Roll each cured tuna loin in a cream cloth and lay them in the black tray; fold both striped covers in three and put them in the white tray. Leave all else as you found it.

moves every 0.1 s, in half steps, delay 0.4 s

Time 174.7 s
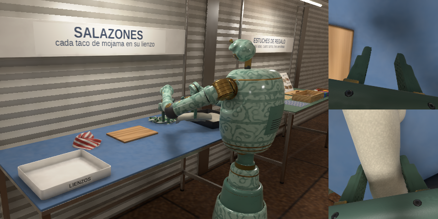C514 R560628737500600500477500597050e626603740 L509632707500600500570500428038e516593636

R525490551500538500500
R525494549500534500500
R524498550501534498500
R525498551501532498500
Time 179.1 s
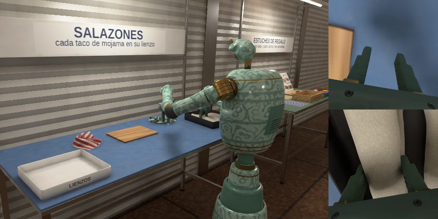C514 R587650792500600500580500560050e638610743 L509632707500600500570500428038e516593636

R512502508
R511502505
R511500505
R509498505
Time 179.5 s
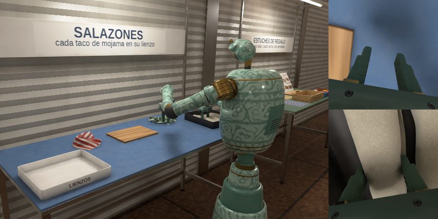C514 R590653794500600500580500560050e640611743 L509632707500600500570500428038e516593636

hold
hold
R500498500
hold
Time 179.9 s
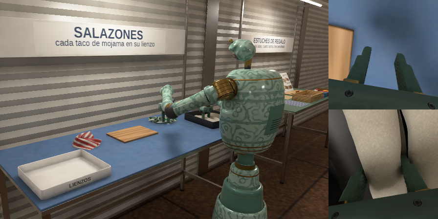C514 R592653796500600500580500560050e641611743 L509632707500600500570500428038e516593636

hold
R499498497500500500512
hold
hold
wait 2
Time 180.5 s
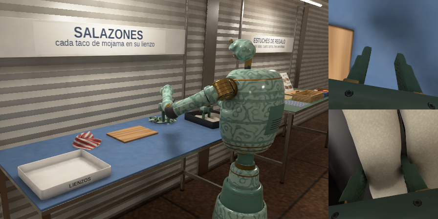C514 R593653796500600500580500560050e641611744 L509632707500600500570500428038e516593636

hold
R501484498
R501468498
R500458500
R500456500
R499454497
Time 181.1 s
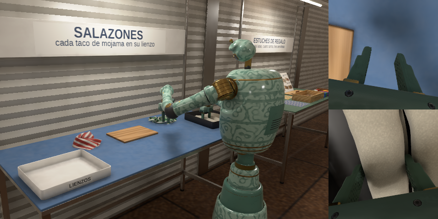C514 R592653796501600500580500560062e641611744 L509632707500600500570500428038e516593636

R499452497
R496446495
R495442493
R491436491
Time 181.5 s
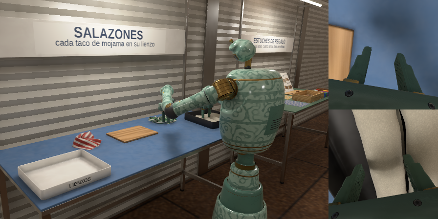C514 R592644796500600500580500560062e642609746 L509632707500600500570500428038e516593636

R491436491
R495460493
R497486496
hold
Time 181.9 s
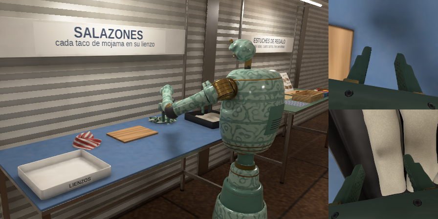C514 R591632795500600501580499560062e644604752 L509632707500600500570500428038e516593636

hold
R490500497508488502500
R478502495515474501497e493512487
R474504493520468501500
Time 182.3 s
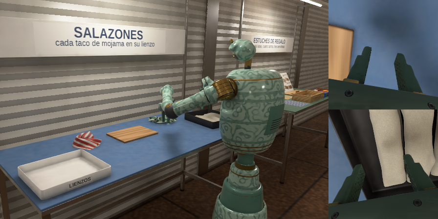C514 R590625794500600500580499560062e645599756 L509632707500600500570500428038e516593636

R474504493520468501500
R474504493520470501500
R474502493520470501500
R472502493520468501500
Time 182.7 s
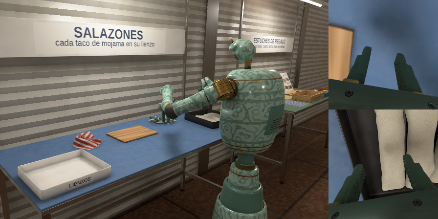C514 R586626793499600510570494571059e644601754 L509632707500600500570500428038e516593636

R472502493519470503497
R472502493519470503500
R472502493520470501500e500518482
R472502493520468501500e502516483
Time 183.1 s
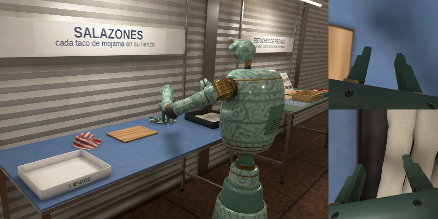C514 R581627792495598522554484582059e642605750 L509632707500600500570500428038e516593636

R472502493520468501500e501518480
R472502493520470501500e502518479
R471502490520470501496e504518479
R471500490521468504500e504518479
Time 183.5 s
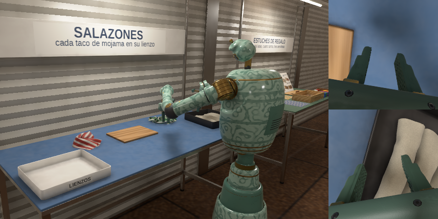C514 R575627791488593533535473590056e641609746 L509632707500600500570500428038e516593636

R471500490519468503500e506518480
R471502492520470501500e505516482
R471502492520470501500e506514485
R471502490520468501500e508514484
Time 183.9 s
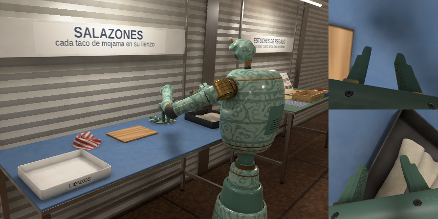C514 R569628789478588543514459590052e641612742 L509632707500600500570500428038e516593636

R472500488519468503497e508514484
R472500488519470503500e503516477
R470502489520470501496e499518470
R470500489520468501500e501516476
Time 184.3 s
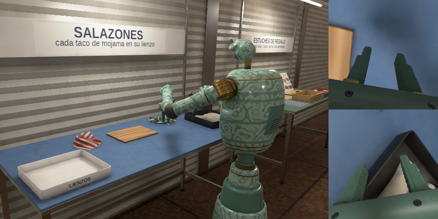C514 R562628787466581549494447584052e642616738 L509632707500600500570500428038e516593636

R472500488519470503500e508512488
R472500488519470503500
R472502488520470501497
R472502488520468501500
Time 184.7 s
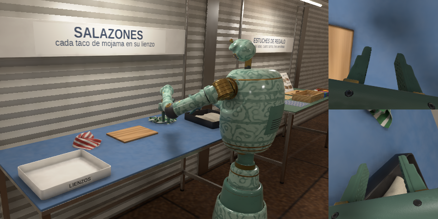C514 R556629785454573550476435572048e642619733 L509632707500600500570500428038e516593636

R474500489519470503500
R484498492513482502500
hold
hold
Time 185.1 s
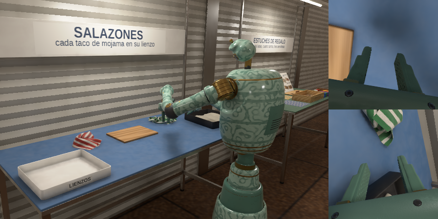C514 R549629782442565548462425554045e644621731 L509632707500600500570500428038e516593636

hold
R478524509504502502496
R454548515507504504500
R445552515508504506496e460492477
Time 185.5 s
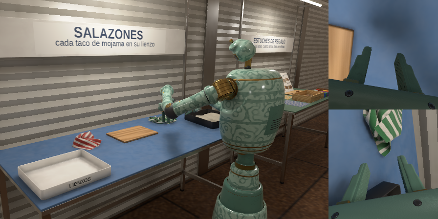C514 R546629781436561546457421544045e645621731 L509632707500600500570500428038e516593636

R450546515508506506500e461488484
R460536517509506505496e460486486
R466528518509504505500
R470520518505502503497
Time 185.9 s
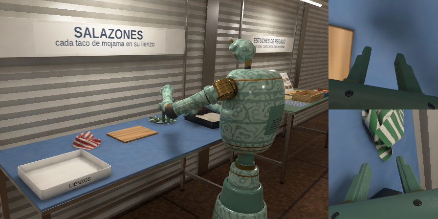C514 R540636783436559549459419542037e641621729 L509632707500600500570500428038e516593636

R475516519
R477510519
R480506517
R481504515
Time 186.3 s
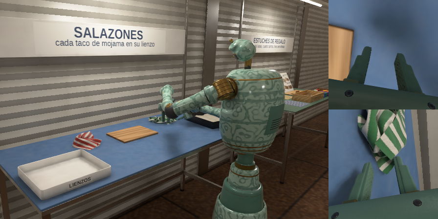C514 R531643787435553555463416539030e633618726 L509632707500600500570500428038e516593636

R481502515
R484500514
R484498514
R485498512
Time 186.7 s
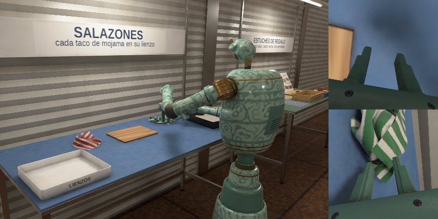C514 R526646791436553555463416538030e627613727 L509632707500600500570500428038e516593636

R486498511
hold
R499498502
hold
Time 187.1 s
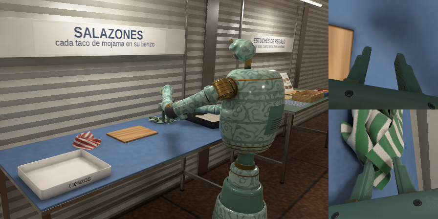C514 R522646794436553555463416538030e621607729 L509632707500600500570500428038e516593636

hold
R500498500500500500493
hold
R500498500
hold
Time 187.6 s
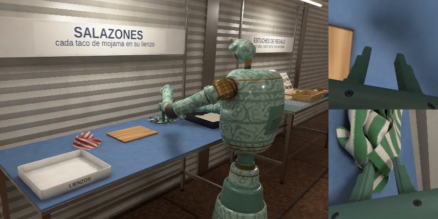C514 R521646796436553555463416538030e618603730 L509632707500600500570500428038e516593636

R500498500499500502492
hold
hold
hold
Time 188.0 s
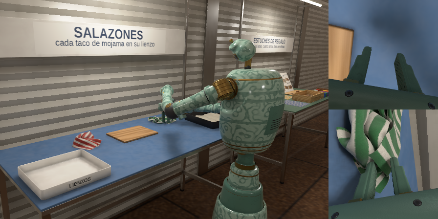C514 R521646796436553555463416538023e618603730 L509632707500600500570500428038e516593636

R500498500501500498492
R500498500501500498492
R500498500500500500505
hold
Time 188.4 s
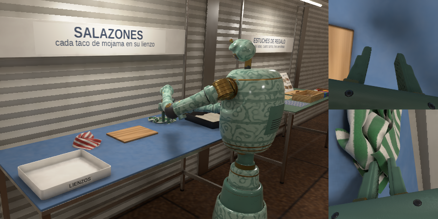C514 R520646796435553555463416539015e618603730 L509632707500600500570500428038e516593636

R500498500502500501492
hold
hold
hold
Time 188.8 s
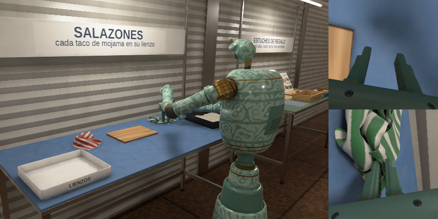C514 R520646796436554555463416539009e618603731 L509632707500600500570500428038e516593636

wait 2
R505482496
R507464490
R509458487
R509458487e520518501
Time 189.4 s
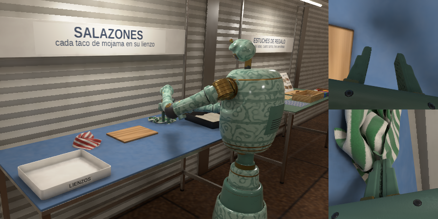C514 R520646796435553555463415538002e618603730 L509632707500600500570500428038e516593636

R509460487e518514505
R509460487e514512503
R509460487e511510501
R506460488e508506502
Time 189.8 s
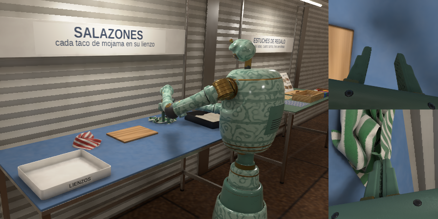C514 R521640794435553555463415538002e621607730 L509632707500600500570500428038e516593636

R504474493
hold
hold
hold
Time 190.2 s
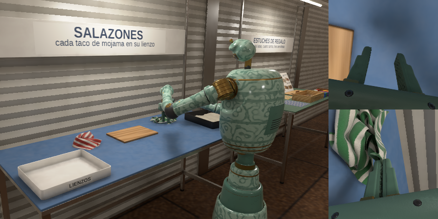C514 R523631791435553555463415538002e624609730 L509632707500600500570500428038e516593636

hold
R504470493 L500494496504502505503
R505442487 L501488494508506511500
R506428483 L502482492511506514500
R506428483e497488514 L502482492511506513500e502512479
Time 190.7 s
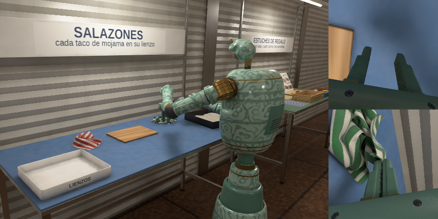C514 R524628791435553555463415538002e625610730 L509632707500600500570500428038e516593636

R506430483e498486517 L504484493510506512500
R506432483e494486515 L505484494510508512504
R507432481e487486507 L505482491511506513500
R506430480e480486494 L505482489511506513500
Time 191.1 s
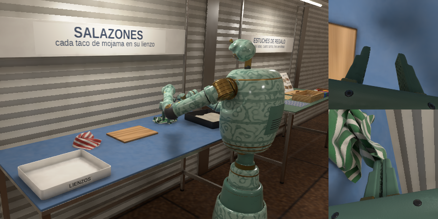C514 R525618788435553555463415538002e625609731 L509630706493600505567508426041e515593632

R506432479e480484494 L505482489510506512500
R506432479e482480504 L505480489509508514503
R508432480e485476512 L507480490509508514500
R508432480e486472515 L508482488511506513500
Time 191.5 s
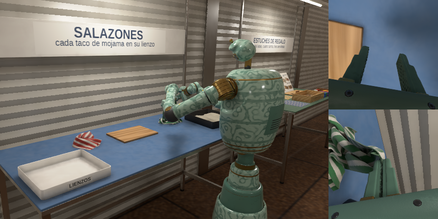C514 R526604785435553555463415538002e624606734 L510626704485598514562521425045e516596628

R507432477e485468517 L508480488511506513500
R507432477e485468517 L509480487511508513504
R507434477499498502500e487468516 L512478490516512508500
R508432475501498503500e488468514 L514478491520518506500
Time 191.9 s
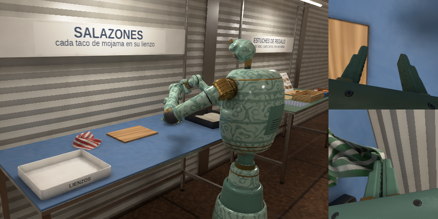C514 R528589780435553555463415538002e620603734 L511622702477595522556532423048e515597623

R509432473503496504500e489470512 L514478491522520505500
R507432472502496505500e489470512 L517478489522520505500
R507432472502496505500e489466512 L517476489522520505500
R509432473502496505500e489464512 L518476487524522506504
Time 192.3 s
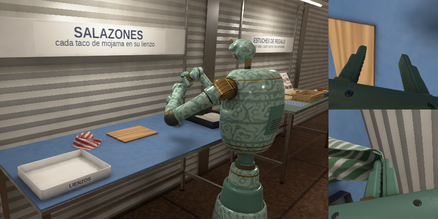C514 R529575775435553555464415538002e617596738 L513618699471589534548544424052e516599616

R510432471502496505500e487462511 L519474485524522506500
R509434469500496504500e487460511 L521474486523520507500
R510434467502496505500e488456510 L521474486522520505500
R510432467503496504500 L523474485522522505503
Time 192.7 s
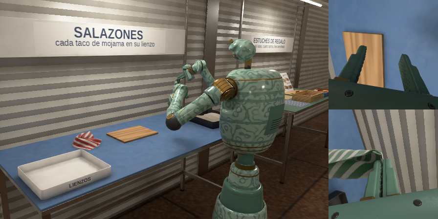C514 R531560769432550554465413536002e615589740 L516613697474581552535558427052e518601605

R510432467503496504500 L525472481524522506500
R510434467502496505500 L525472481524520506500
R511436465502496505500 L525472481522520505500
R510440467500496504500e494450508 L522474484521520504500
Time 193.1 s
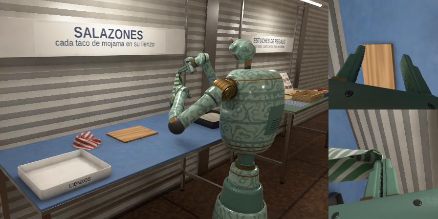C514 R533546763428546552468412534002e612580743 L520607694480569569521572434056e521602592

R506462479501498503500e497466505 L512484490514514503500
R503486495 L504494497
hold
hold
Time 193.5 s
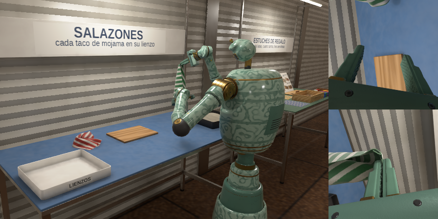C514 R535532756425543551469410532002e610570744 L525601690490556583508583445059e526600578

hold
hold
hold
R501498498
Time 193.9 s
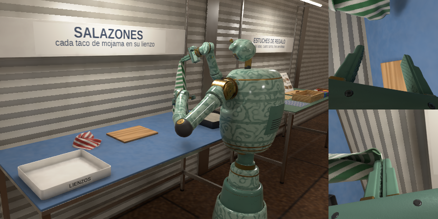C514 R536527753425542550470410531002e609566744 L526599689494550586504587450059e529599574

hold
hold
hold
hold
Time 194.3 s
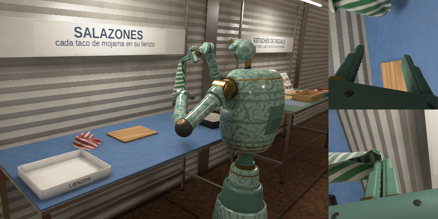C514 R536527753425542550470410531002e609566744 L526599689494550586504587450059e529599574

hold
hold
hold
hold
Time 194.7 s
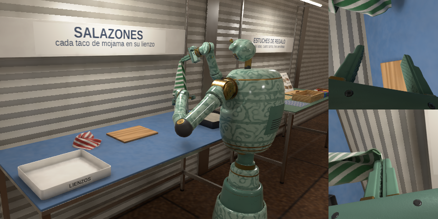C514 R536527753425542550470410531002e609566744 L526599689494550586504587450059e529599574

hold
hold
hold
hold
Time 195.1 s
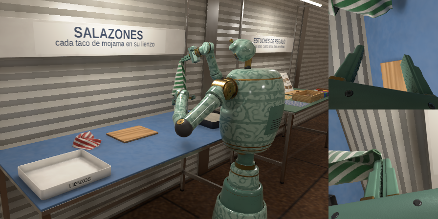C514 R536527753425542550470410531002e609566744 L526599689494550586504587450059e529599574

hold
hold
hold
hold
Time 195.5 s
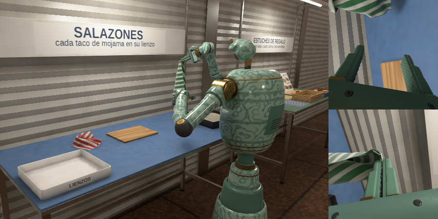C514 R536527753425542550470410531002e609566744 L526599689494550586504587450059e529599574

hold
hold
hold
hold
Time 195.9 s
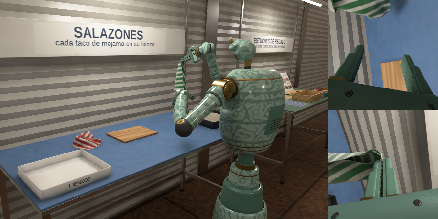C514 R536527753425542550470410531002e609566744 L526599689494550586504587450059e529599574

hold
hold
hold
hold
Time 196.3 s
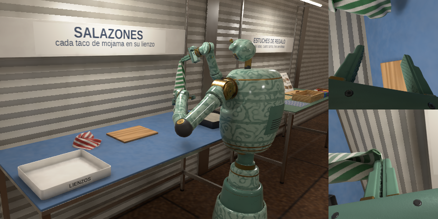C514 R536527753425542550470410531002e609566744 L526599689494550586504587450059e529599574

hold
hold
hold
hold
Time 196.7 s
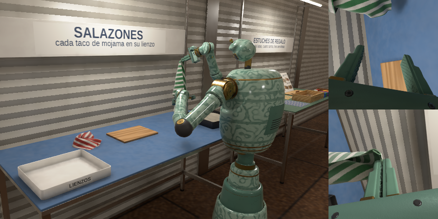C514 R536527753425542550470410531002e609566744 L526599689494550586504587450059e529599574

hold
hold
hold
hold
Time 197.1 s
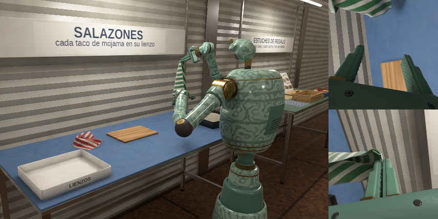C514 R536527753425542550470410531002e609566744 L526599689494550586504587450059e529599574

hold
hold
hold
hold
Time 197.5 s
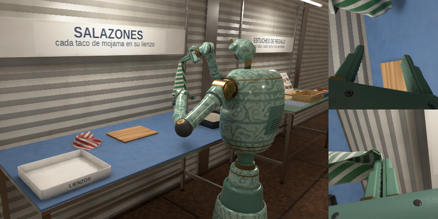C514 R536527753425542550470410531002e609566744 L526599689494550586504587450059e529599574

hold
hold
hold
hold
